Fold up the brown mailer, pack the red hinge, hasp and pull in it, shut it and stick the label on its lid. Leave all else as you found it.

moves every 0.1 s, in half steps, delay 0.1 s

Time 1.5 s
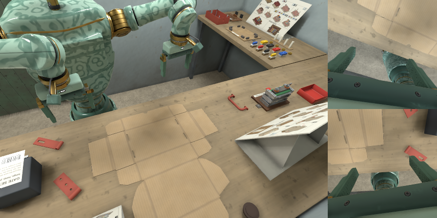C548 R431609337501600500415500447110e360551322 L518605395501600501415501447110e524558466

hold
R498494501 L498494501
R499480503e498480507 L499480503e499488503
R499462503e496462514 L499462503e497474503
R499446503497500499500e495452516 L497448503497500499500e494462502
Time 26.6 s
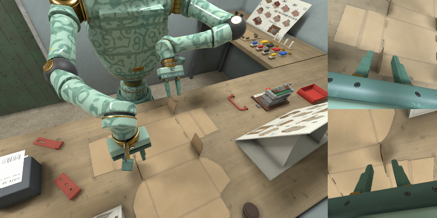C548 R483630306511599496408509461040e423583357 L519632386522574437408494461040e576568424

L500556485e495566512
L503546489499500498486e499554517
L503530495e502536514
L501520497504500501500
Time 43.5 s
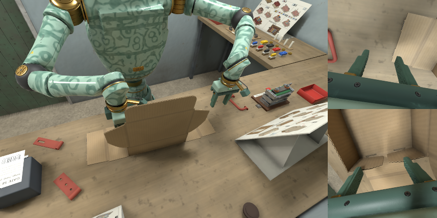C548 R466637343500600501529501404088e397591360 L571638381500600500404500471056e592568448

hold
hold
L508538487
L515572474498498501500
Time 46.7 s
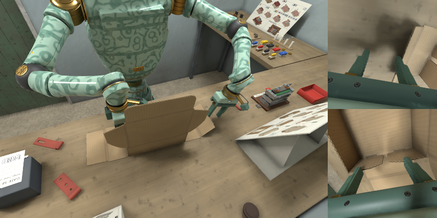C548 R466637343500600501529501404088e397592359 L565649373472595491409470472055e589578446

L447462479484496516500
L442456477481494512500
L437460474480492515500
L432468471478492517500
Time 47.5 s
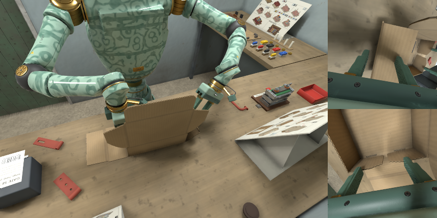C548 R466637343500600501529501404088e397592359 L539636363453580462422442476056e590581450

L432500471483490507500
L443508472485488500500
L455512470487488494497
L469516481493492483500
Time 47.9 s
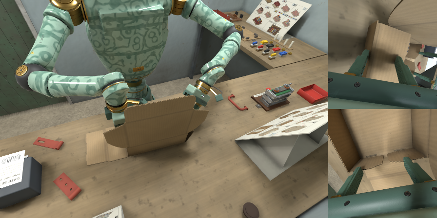C548 R466637343500600501529501404088e397592359 L527636357455573448425437477055e588585447

L482516489500494473500e483494466
L494514494501494470500
L499510496500496475497
L502512499501498477500
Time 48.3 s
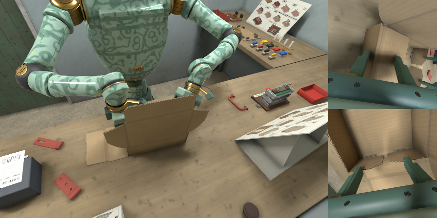C548 R466637343500600501529501404088e397591360 L523638355470578445417450475051e584586441

L502512499501498479497
L502514499501498479500
L502514499501498477497
L502514499500498475500
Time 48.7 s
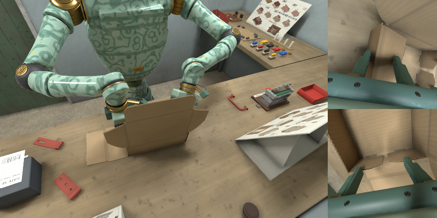C548 R466637343500600501529501404088e397591360 L524640355484581444411464473045e582586438

L502514499501498477497
L502516499501498477500
L504522499501498477497
L504524499501498477500
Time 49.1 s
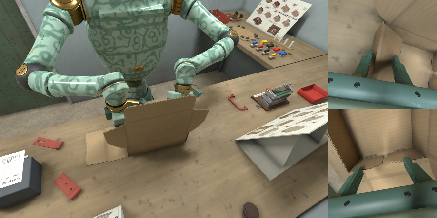C548 R466637343500600501529501404088e397591360 L524642355499583444406479472040e579586433

L504524499500498475496
L504532499500498475500
L504538499501500477490
L508530499501500485500
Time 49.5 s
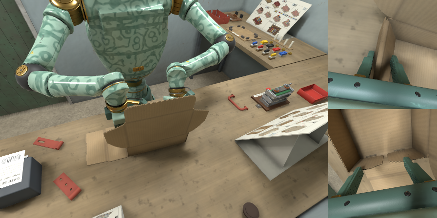C548 R466637343500600501529501404087e397591360 L525647355513581443405495470027e574589429

L509518501500500494490
L513506502
L516504503501500497490
L516504503503498497490
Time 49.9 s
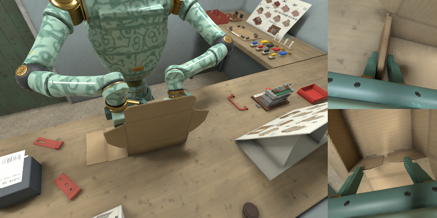C548 R466637343500600501529501404088e397591360 L525649356516580442404498471020e573590429

L515504501503498497491
hold
L508508499
L508514499
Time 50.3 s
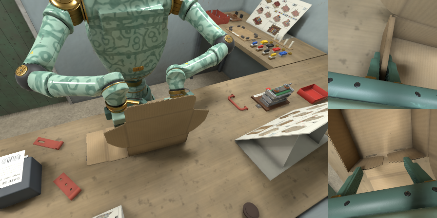C548 R466637343500600501529501404088e397591360 L526649356516580443404498471012e574590430

L508522499503500497497e497502497
L508528499e497504497
L508534499e496508499
L508532498
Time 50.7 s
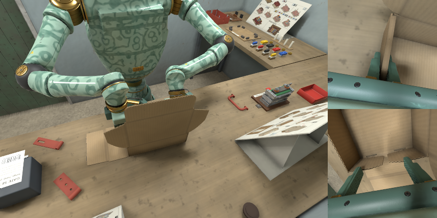C548 R466637343500600501529501404088e397592360 L526650356517580443404499471011e574590429

L506528498
L508528498
L508528498
hold
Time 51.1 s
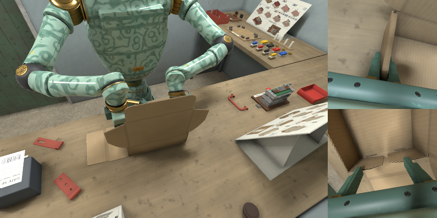C548 R466637343500600501529501404088e397592360 L526651356517581444404499471011e573590429

hold
L507524496497500499495
L507520496497500499495
L507522496497500499495
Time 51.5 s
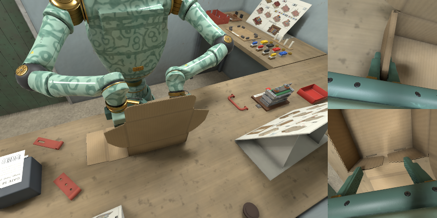C548 R466637343500600501529501404088e397592360 L526651356517581444404500471010e573590429

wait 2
L507524496498500501510
hold
L507524496
hold
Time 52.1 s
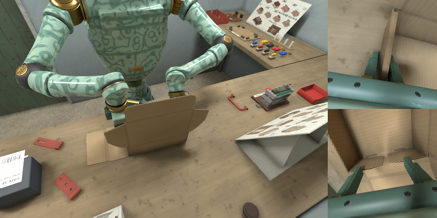C548 R466637343500600501529501404088e397592360 L526652357516582445404499471020e573590429

hold
L509522495495500497490
hold
hold
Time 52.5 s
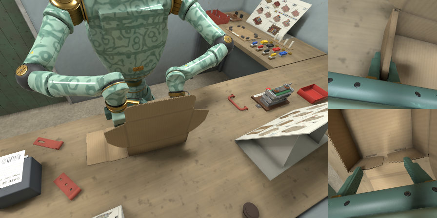C548 R466637343500600501529501404088e397592360 L526652357516582445404499471010e573590429

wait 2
L507506496495500497504
L507494496495500497497
L506496494493500498495
L504504494
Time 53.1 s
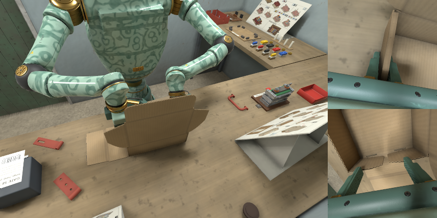C548 R466637343500600501529501404088e397591360 L527651357517582446404500470010e573590429

L503510497
L503516497496500501495
L503520497498500501495
L501520497499500503495
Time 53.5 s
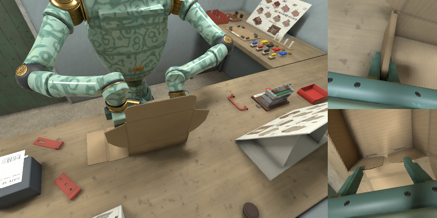C548 R466637343500600501529501404088e397591360 L527651356518581444405501470009e573590429

L501522497
hold
L501524497
L501524497499500503510
hold
L501526497
hold
L501526497499500503504
hold
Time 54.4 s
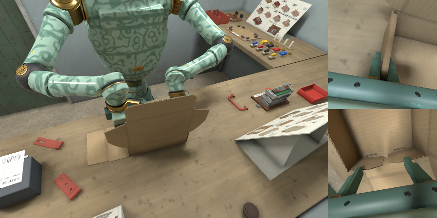C548 R466637343500600501529501404088e397592360 L527651356518581444405501470015e573591429

L503522497496500501497
L505522496
hold
hold
L503518497496502499495
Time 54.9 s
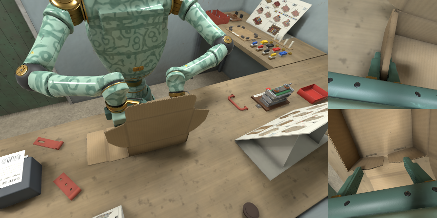C548 R466637343500600501529501404088e397592360 L527652356517582445405500470010e573591429

R499514498 L503516497496502499495
R499508498
R492500496501506502497e494502502
R463488489500534500500e465490503
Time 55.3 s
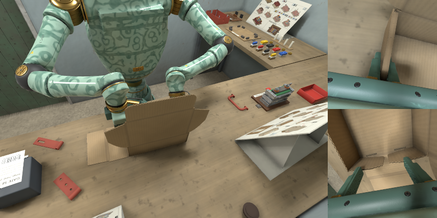C548 R465637343500600501529501404088e397591359 L527652356518582446405501470009e573591429

R431478480500564500492e433474507 L503514495494500500504
R409480477498582501500 L503514495496500499500
R405494478501590502493
R405502480501594502500
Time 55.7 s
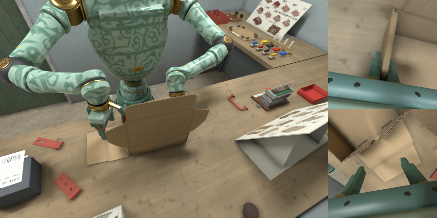C548 R451634340500600500483500401070e385587361 L527652356517582445404500470009e573590429

R405504478501594502492
R403504479500594500500
R405506480500592500494
R414514481499584503500
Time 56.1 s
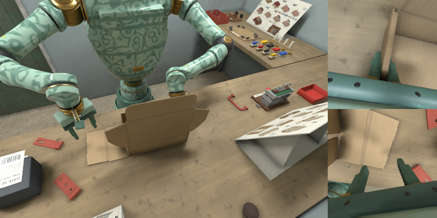C548 R430634335501600500424501435056e368581367 L527652356517582445404500470009e573590429

R427522483501572502500
R457518491501544502500
R484508495
hold
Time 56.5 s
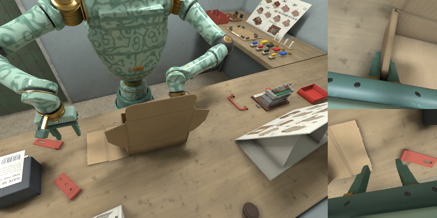C548 R418637333500600500404500472056e359578373 L527652356517582446404500470009e573590429

hold
R505540482500498500500
R505576465
R507586464
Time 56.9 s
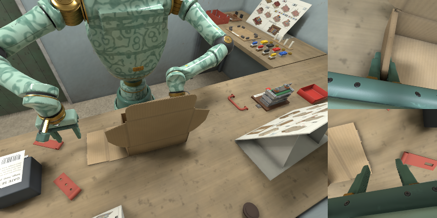C548 R418642331500600500404500471056e360579373 L527652356517582446404500470009e573590429

R507570477500498500500
R507552489
R505538496
R503520497
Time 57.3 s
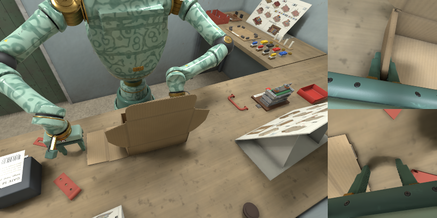C548 R419655327500600501404500471056e365586371 L527652356517582446404500470009e573590429

R501516497
hold
hold
R511510501
R520502504
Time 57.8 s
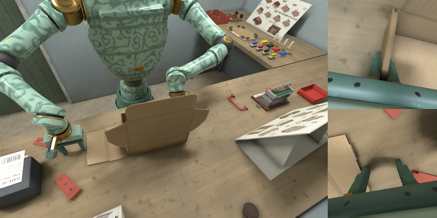C548 R419655327500600500404500471056e365587371 L527652356517582446404500470009e573590429

R522490503
R513474502
R516458503
R523452505
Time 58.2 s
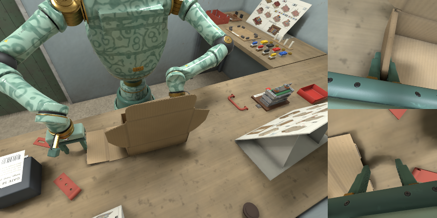C548 R422652327499600500404499471055e366586370 L527652356517582446405501470009e573590429

R534450508
R537456509
R504488499
R465526488
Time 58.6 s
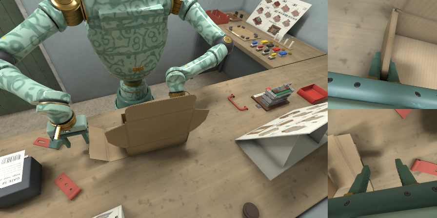C548 R426642329499600500404499470055e367583368 L527652356518582446405501470009e573590429

R458560486
R477570493
R502550499
R516518503499500498500
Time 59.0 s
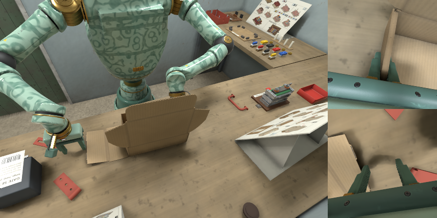C548 R420654327500600501404500470056e365586371 L527652356517582446405500470009e573590429

R521494506504500486500
R520484504509500474500
R525476507510500467500
R532474509510500467500
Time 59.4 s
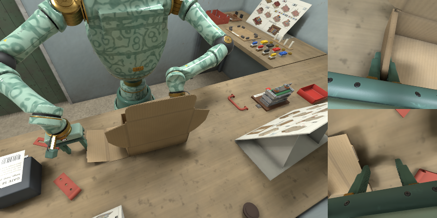C548 R423652328511599504405512471055e364586372 L527652356518582446405501470009e573590429

R539476511510500467500
R544478511509500468500
R548472512502502472500
R554462510495506478500
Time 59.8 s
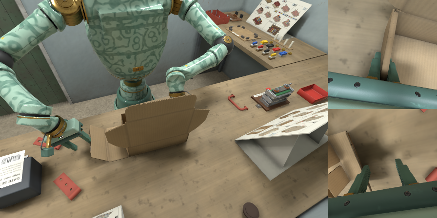C548 R430647330533594510410535472055e361585374 L527652356518582446405501470009e573590429

R561458512493508479500
R567460512491508478500
R573468512490508474500
R578474513491510471500
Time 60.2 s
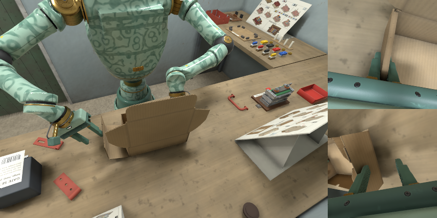C548 R443638333548588502415547474055e360585375 L527652356517582446405500470009e573590429

R576484513491510473500
R576488513490510476500
R574494516489510480500
R572500515489512485500
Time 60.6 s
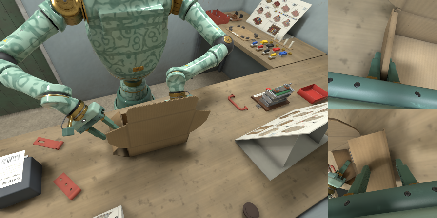C548 R458635336563577492423560476056e361589376 L527652356517582446405500470009e573590429

R563508507489512491500
R554512499487512498500
R537514499485508511500
R521514500482506523496
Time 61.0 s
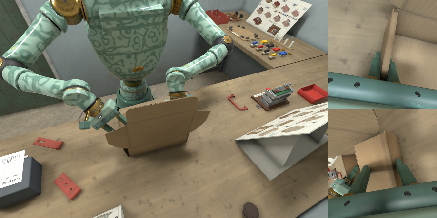C548 R471636337565573480424561477056e367595375 L527652356518582446405501470009e573590429

R508512499483506524500
R503510497486504521500
R499510498489502518500
R499510498489502518495
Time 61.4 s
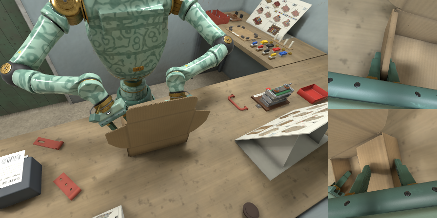C548 R472638338552579469415546474052e373598372 L527652356518582446405501470009e573590429

R499512498489504518500
R499514498487502519500
R499514496488502521500
R499514496488502521495
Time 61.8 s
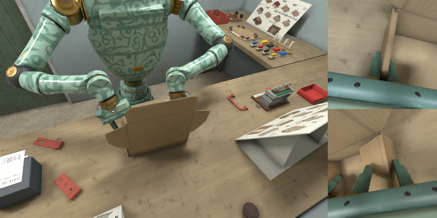C548 R472640337541582461410532472047e378600370 L527652356518582446405501470009e573590429

R499516498488502521500
R499518498488500521497
R497520499488500521500
R497524499487502519496
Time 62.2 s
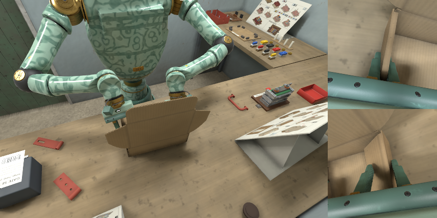C548 R472642337529583453406516471040e384602369 L527652356518582446405501470009e573590429

R497532499485502519500
R497538497485500519490
R494530496492500513500
R495520497499500504489
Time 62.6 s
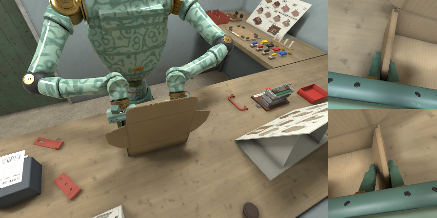C548 R471647337518581444404501471027e389605370 L527652356518582446405501470009e573590429

R490506495
R487506494501500502490
R487504494501500504490
R490506495500500506490
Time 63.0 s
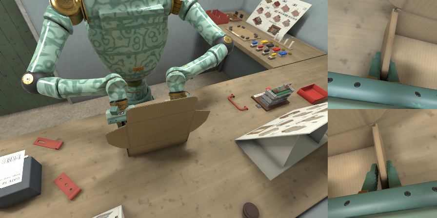C548 R470648337519580444405502470019e387605370 L527652356518582446405501470009e573590429

R492506494
R494510496
R494516496
R494524496501502504495
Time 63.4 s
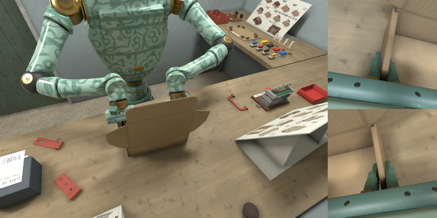C548 R469648337519580444405501470014e387605370 L527652356517582446405501470009e573590429

R494530496
R497534497
R497532497
R497530497
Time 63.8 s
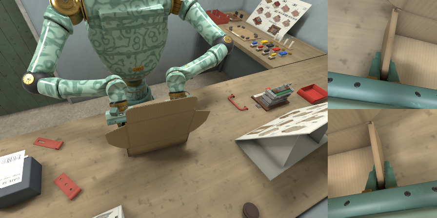C548 R469650336518580443404501471011e387606371 L527652356517582446405501470009e573590429

R497530497503500501496
R497528497501500502508
hold
hold
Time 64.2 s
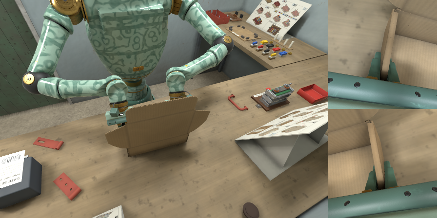C548 R469650337518581444404501471011e387606371 L527652356517582446405501470009e573590429

hold
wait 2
R499522496498500501490
R499520496
hold
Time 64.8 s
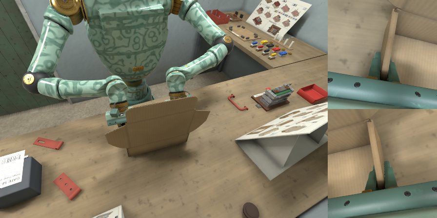C548 R469650337517581445404500471010e387606371 L527652356517582446405501470009e573590429

hold
R499522496
hold
R499524496497500499510
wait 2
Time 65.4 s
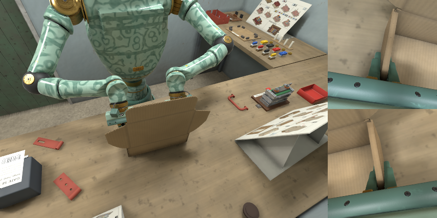C548 R468651337517582445404500470019e387606371 L527652356517582446405501470009e573590429

hold
R500522494496500499491
hold
hold
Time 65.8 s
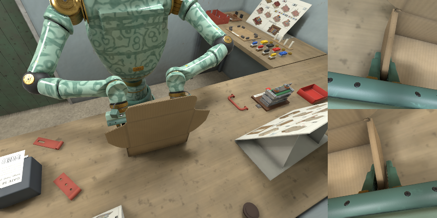C548 R468651337517582446404500470011e387606371 L527652356518582446405501470009e573590429

hold
hold
R500508494495500497514 L501506497494500500515
R500492494495500497520 L501492497494500500521
R500462494 L501462497e513480500
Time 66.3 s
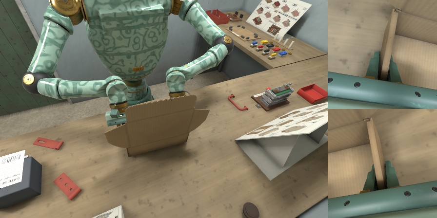C548 R468651337517583446405500470029e387606371 L527652356518582446405501470029e573590429

R499430498496500499500 L500432500496502501500e516460497
R491410511508500504500 L501412516509502503500
R480406523519500507500 L502408533521500506500
R465414534526500509500e488440468 L508414550526500509500
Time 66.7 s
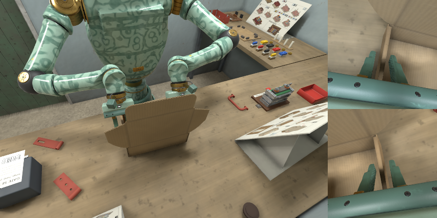C548 R467636338516584448404500470030e387602368 L528637358516584448404500471030e576583429

R458428539526500509500 L512428557526500509500
R469456529519500507500 L509456541518500505500
R487484513
L501500502504500501500
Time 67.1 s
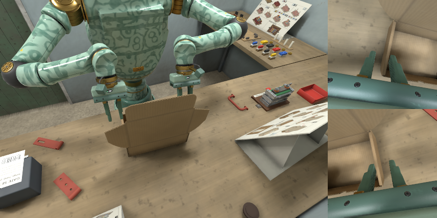C548 R461624344512591460405500470030e384591363 L529625367512591460404500470030e581572431

hold
R501500502
hold
hold
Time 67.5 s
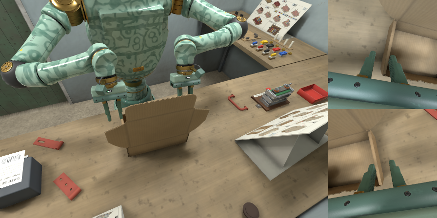C548 R461624344512591461404500470030e384591363 L529625367512591461404500470030e581571431

L501502502
R499500503
hold
L499500503
hold
